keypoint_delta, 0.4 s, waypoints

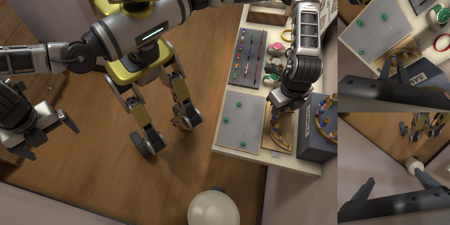R -340 541 222, 0 100 0, 82 0 57, 110. L 290 704 371, 0 100 0, 92 0 39, 19. Base. Camera 812, -8 88 47, 100 9 0

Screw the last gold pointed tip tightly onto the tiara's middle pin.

L500500500474500523526500478 B500500500
